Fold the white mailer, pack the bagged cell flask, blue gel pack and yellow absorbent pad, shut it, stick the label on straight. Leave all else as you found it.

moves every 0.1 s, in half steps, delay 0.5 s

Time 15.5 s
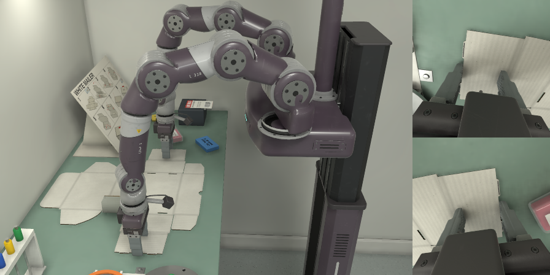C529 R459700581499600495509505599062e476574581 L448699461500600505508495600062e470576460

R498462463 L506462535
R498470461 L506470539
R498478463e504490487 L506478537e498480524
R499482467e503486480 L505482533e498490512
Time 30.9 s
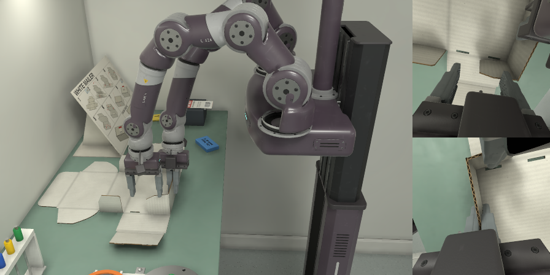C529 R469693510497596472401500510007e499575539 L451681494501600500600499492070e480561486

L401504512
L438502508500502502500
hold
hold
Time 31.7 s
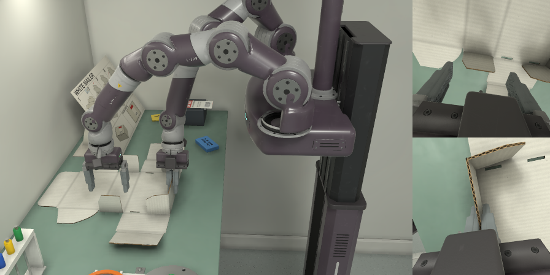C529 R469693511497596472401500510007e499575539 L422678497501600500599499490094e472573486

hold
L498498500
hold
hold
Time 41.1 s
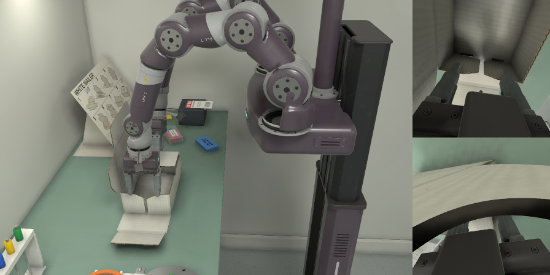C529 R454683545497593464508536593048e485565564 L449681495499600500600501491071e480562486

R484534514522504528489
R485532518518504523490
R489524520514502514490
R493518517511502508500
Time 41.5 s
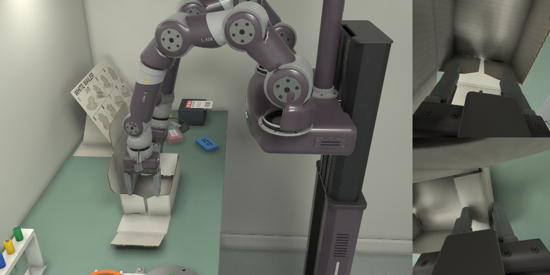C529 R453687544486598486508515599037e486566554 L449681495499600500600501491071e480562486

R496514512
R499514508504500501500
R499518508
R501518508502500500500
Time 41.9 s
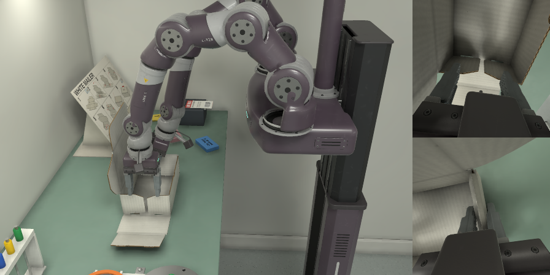C529 R450694547466594505509498600019e494574550 L449681495499600500600501491071e480562486

R501518506
R501522506
R501524506
R501524506
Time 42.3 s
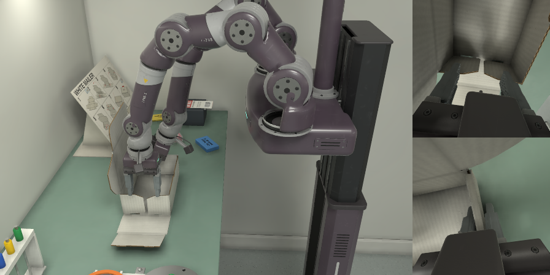C529 R449696548463592509509494599017e494577549 L449681495499600500600501491071e480562486

hold
hold
R499524506
hold
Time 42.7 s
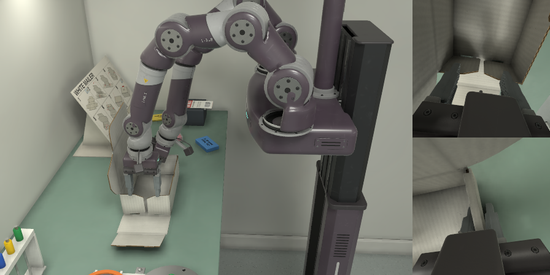C529 R449698548463592509510494599017e493579549 L449681495499600500600501491071e480562486

R499526506
R499528508
hold
hold
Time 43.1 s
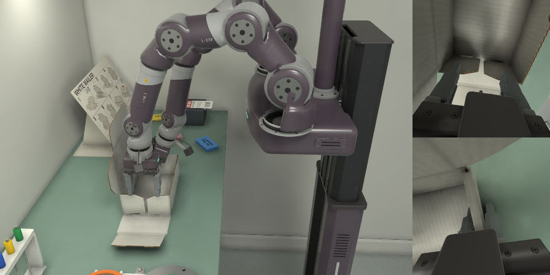C529 R450698548464593509510494599017e493579549 L449681495499600500600501491071e480562486

R493498505499498506507
R491476503499496506497
R489476504501496506500
R493492505
R495506503
R497510504502500502500
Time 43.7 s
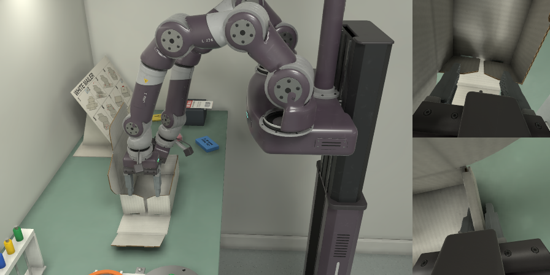C529 R450699548464593509510494599017e492579549 L449681495499600500600501491071e480562486

R497512504
R498514502
R500520502
R500526502
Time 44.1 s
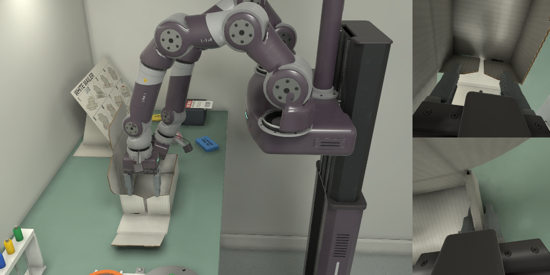C529 R449696549463593508507494600015e493576549 L449681495499600500600501491071e480562486

R500526502
R500526502502500500492
R500524502502498500492
hold
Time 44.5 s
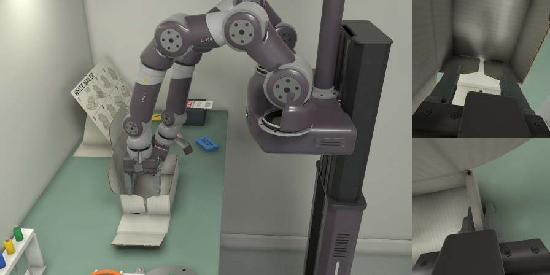C529 R448697549462592509507494600016e494578550 L449681495499600500600501491071e480562486

hold
hold
hold
R496502499500500500500 L496502499500500500500
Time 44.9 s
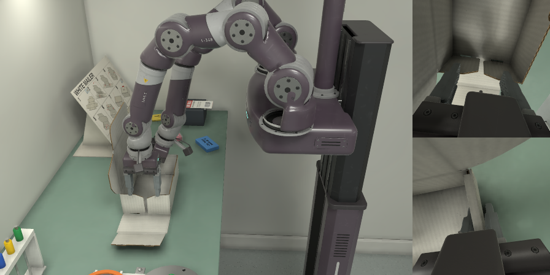C529 R449698549463592509508494600016e493579549 L449681495499600500600501491071e480562486

hold
hold
hold
hold
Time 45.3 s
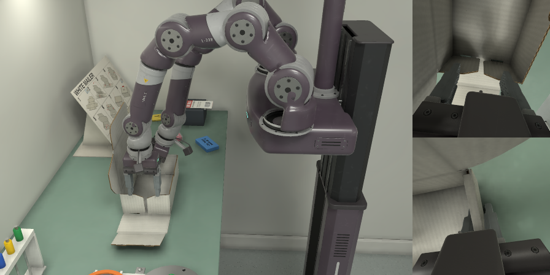C529 R449698549463593507507495600015e493579550 L449681495499600500600501491071e480562486

hold
R507514507510502504500 L509508497500500498500
R508524511515502505500 L512514498
R510526512 L513516496
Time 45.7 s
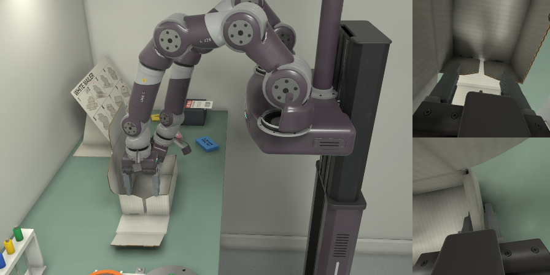C529 R448698548464593505507498600014e494579551 L448681495499600500600501491071e480562486

L512516498501502496500
hold
hold
R511518510 L512514502
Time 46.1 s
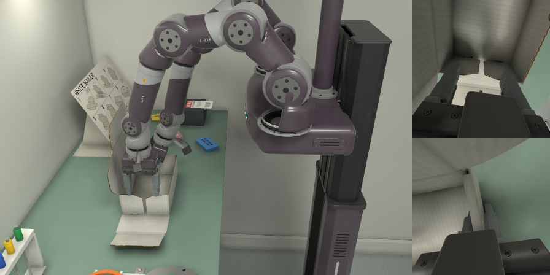C529 R448698548464593505506497600014e494579551 L448681495499600500600501491071e480562486

R511510510 L510508500500496498486
L509486479503482496500
R505508507 L508462453507466495475
L498462441509450495500
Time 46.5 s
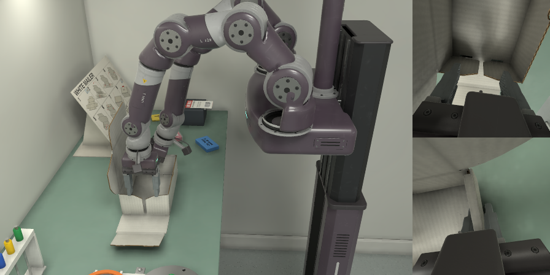C529 R448698549463593507506495600015e493579550 L449681495499600501600501490070e480562486

L498482439511438494491
L496496439513434492500
L496500439513436492491
L498506437514436490500
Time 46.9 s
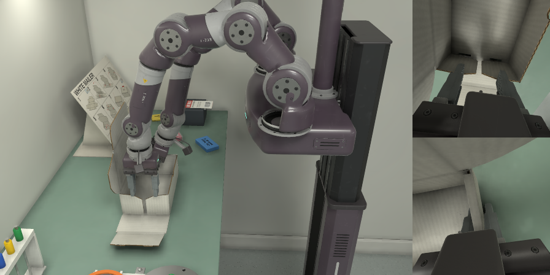C529 R448698549464593508507495600015e493579550 L450680493500600501600500495056e480561485

L498512435514436488490
L497522433514438486500
L497532433515438482492
L497536431515438480500
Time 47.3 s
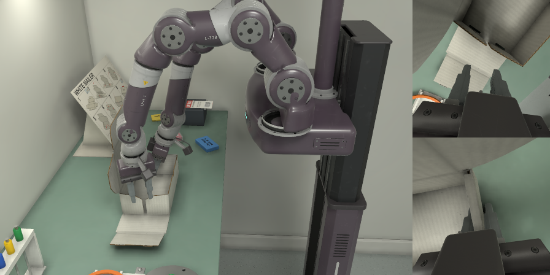C529 R449698549464593508507495600015e493579550 L449675480502599510593494536037e480556472

L497536429515440480490
L495538428515440480500
L497536435515444482500
L499522459508464489500
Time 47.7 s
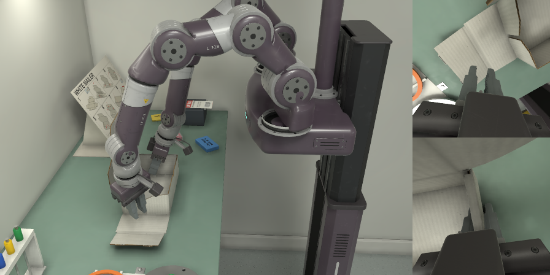C529 R449698549463593508507495600015e493579550 L448678466503597523565481573018e479561458

hold
hold
hold
L502498502500500500500
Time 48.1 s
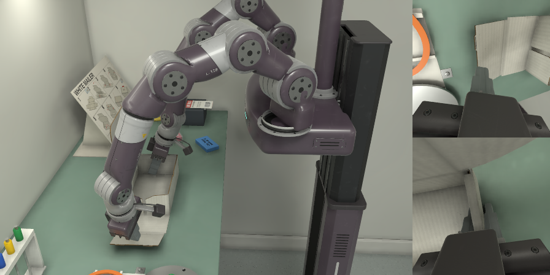C529 R449698549464593508507495600015e493579550 L447686451505593537522463590000e478573442

hold
L496516510
L490548525502502500500
L490554535504502501500
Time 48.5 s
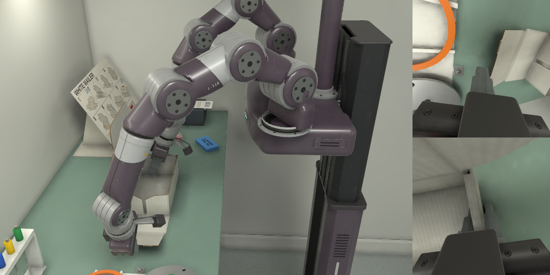C529 R449698549464593508507495600015e493579550 L447689446503591541506459591000e479577437

L498532538
L502496535
L504464527
L504442527
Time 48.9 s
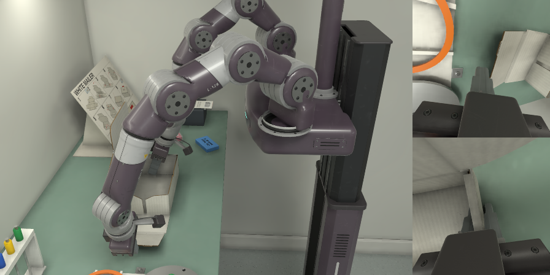C529 R449698549463593508507495600015e493579550 L446691447503591541506459591000e478579438

L505434533
L503432543
L503436555
L505448558500500500530
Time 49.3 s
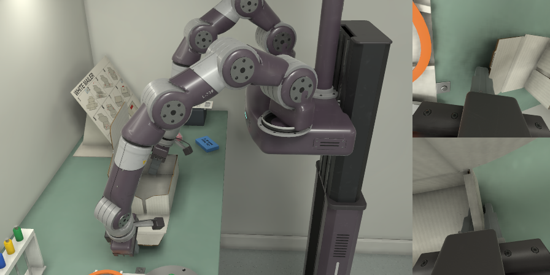C529 R449698549463593508507495600015e493579550 L445695454503591542507458590000e476585441

L505468554
L504488551502500498540
L503500553502500498530
L505506554500500500540
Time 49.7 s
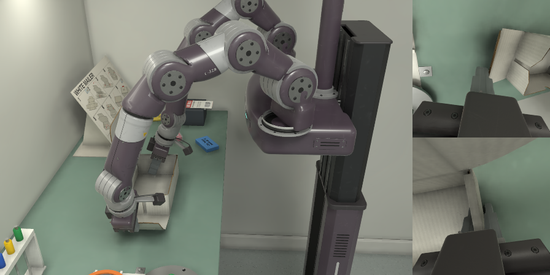C529 R449698549463593508507495600015e493579550 L446684460503591542507458590000e477571446

L505510554500500500500
L507516556
L506520560
L507518558500500500483
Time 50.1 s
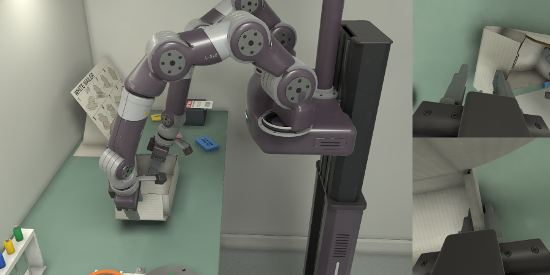C529 R449698549463593508507495600015e493579550 L447676473503591542506458590058e478564454

L505510554498500500500
L505504545492502501466
L504500539484502501500
L501504529477500506496
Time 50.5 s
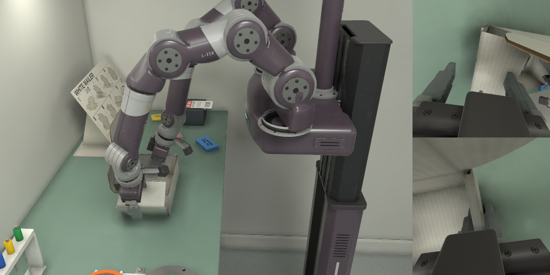C529 R449698549463593508508495600015e493579550 L447679485503591542506458590085e477565461

L497514516473498514500
L493524505472496522497
L490530498473496526500
L489534494475496530490
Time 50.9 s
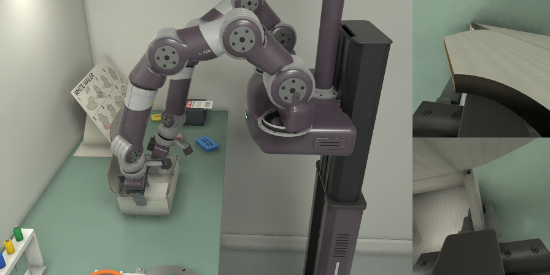C529 R449698549463593508508495600015e493579550 L448681495503592538507462592052e476566470

L485536491477496531500
L485536490481496529490
L484530483485498528500
L489526482486498522487
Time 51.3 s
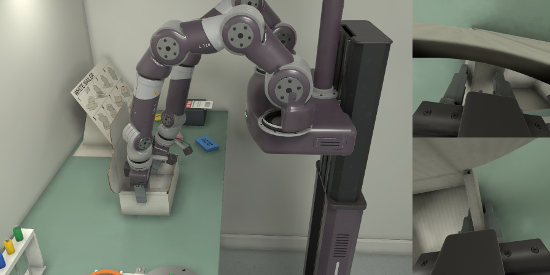C529 R449698549463593508508495600015e493579550 L447685498491598519508481598045e478564480

L491514480488498514500
L494510487490498509500
L498514489
L499518492
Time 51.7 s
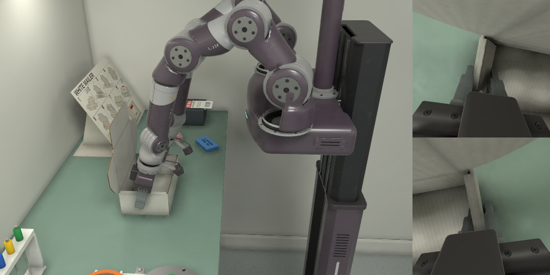C529 R449698549463593508508495600015e493579550 L445691496470595503507499600027e485571486

L499522492
L499522494
L501522494
L501522494
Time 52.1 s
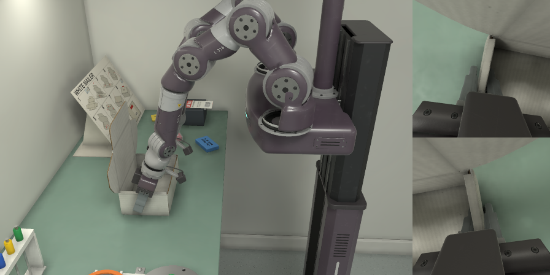C529 R449698549463593508508495600015e493579550 L443693494462593497507506600016e490576487

L501524494
hold
hold
hold
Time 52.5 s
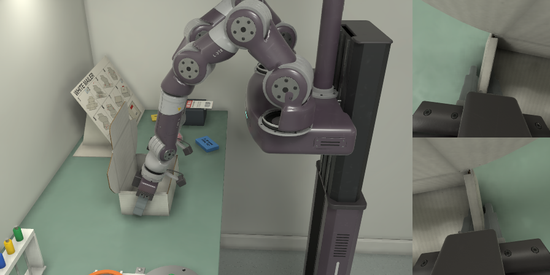C529 R449698549463593508508495600015e493579550 L443696493462592497506506600017e490579487

hold
hold
hold
R498500500500500500500 L498500498500500500500
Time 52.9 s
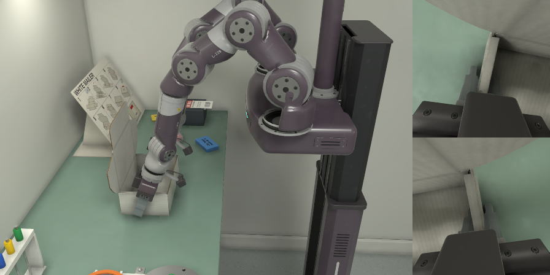C529 R449698549463593508508495600015e493579550 L443697493462593496506507600017e489579487

hold
hold
hold
hold
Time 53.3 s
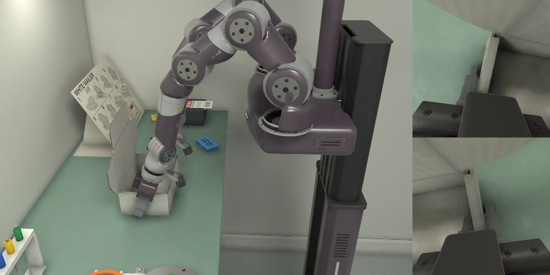C529 R449698549463593508508495600015e493579550 L443697493462593496506507600017e489579487

R502498500500500500500 L502498500500500500500
hold
hold
hold
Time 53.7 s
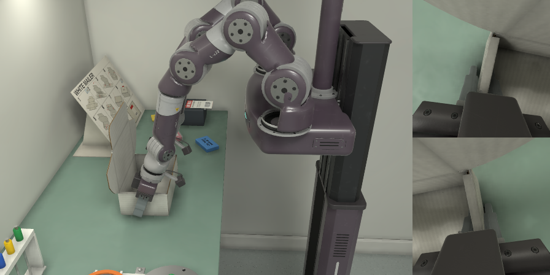C529 R448698549464593506508497600014e494579551 L443697493463593496505506600016e488579487

R504500501502500500515 L502498498500500502512
hold
R502500500
hold
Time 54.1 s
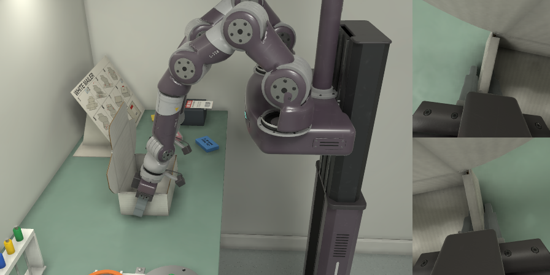C529 R448698549464593505508498600013e494579551 L443697493464593496505506600016e488578487

hold
hold
R513466504495500495510 L506466499507504497511
R523430506487498490511 L515430496514506490500
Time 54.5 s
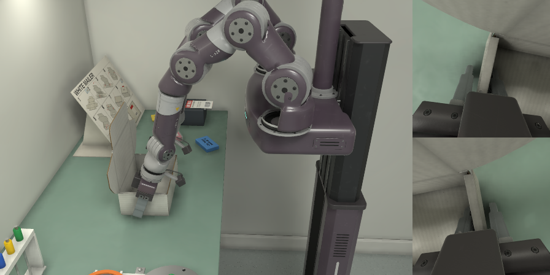C529 R448698549463593505508498600028e494579551 L443697493464593496505506600028e489578487

R527406506482496485500 L523406494521506483500
R531406511479500482507 L531402487522506477497
R526424539481514481500 L532426455512504476500
R521448568487530482507 L534458418500502476496
R515476592492542485500 L531486396491500478500
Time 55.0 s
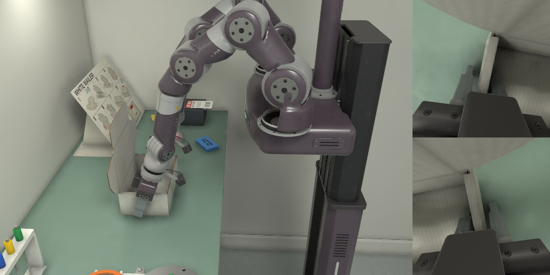C529 R449696549465594504508498600030e494576552 L443694493465594498506504600036e489576486

R516494602498548486508 L532498390487500480496
R517500604500550486500 L534502390485500481500
R518500602500550488508 L534502394484498483500
R517500604500550488500 L526502429488498488500
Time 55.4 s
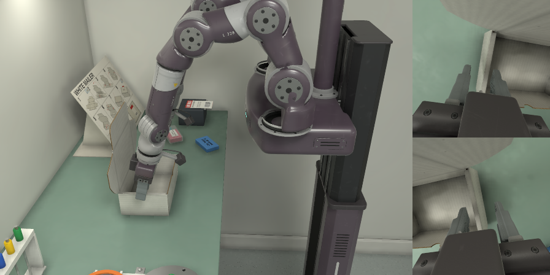C529 R454677553476597492511511599046e497558560 L449676488478597511510490599036e490557477

R519500604500552488507
R521502607500552488500 L505498495
R521504609502552488508
R521506607502552488500
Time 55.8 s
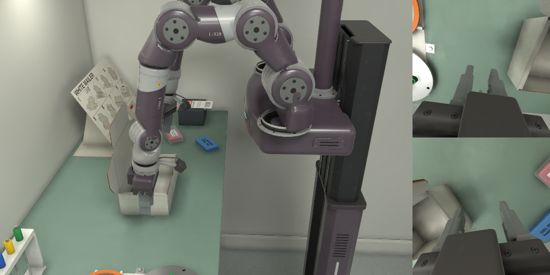C529 R456674573484599495543512589061e491552572 L455674466493600504509496600028e481550465

R518510602502550488500
R512538575502536490500
R507566544503522494500
R503554519502510498500
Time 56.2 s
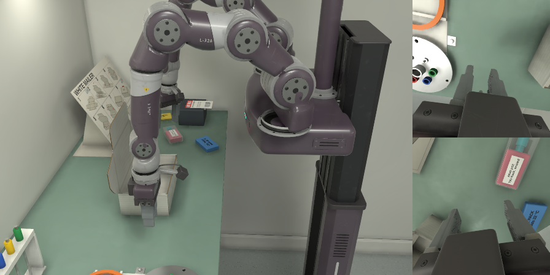C529 R458674594491600498574508567076e486550588 L458675457498600500508501600028e477550460

R501522506
hold
hold
hold
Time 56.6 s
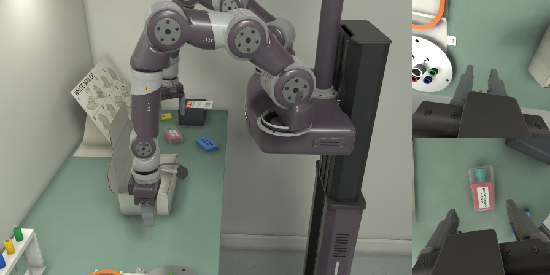C529 R461678614499600499592501540084e488556600 L458674457498600499508501600028e477550460

hold
R502498500
R504498501 L504498501
hold
